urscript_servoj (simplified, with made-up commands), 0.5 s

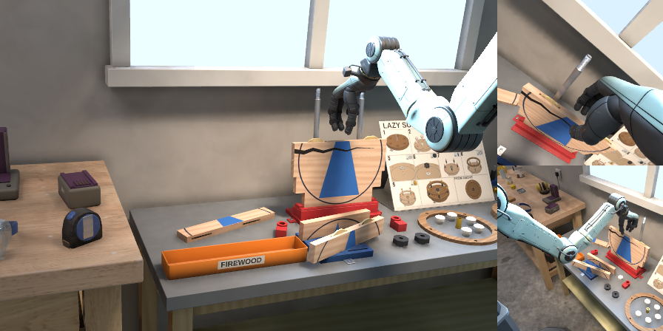R joints 21 28 92 2 -85 -3, 698 -209 287, -4 1 -100, 95 -30 -4, 33, tips 19 30 148, 31 82 150, 9 83 150, -13 48 80. Torso joints 733. Base. Camera -282 992 638, 72 -62 -31, -64 -77 6
servoj([0.3658, 0.4860, 1.6005, 0.0339, -1.4832, -0.0491])
rq_move(182)
set_thumb([0.019, 0.030, 0.148])
set_index([0.031, 0.082, 0.150])
set_middle([0.009, 0.083, 0.150])
set_ring([-0.013, 0.048, 0.080])
set_torso([0.733])
set_base([0.000, 0.000, 0.0000])

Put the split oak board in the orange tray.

servoj([0.3674, 0.5827, 1.4597, 0.0204, -1.5009, -0.0367])
rq_move(181)
set_middle([0.009, 0.082, 0.150])
set_base([0.000, 0.000, 0.0004])
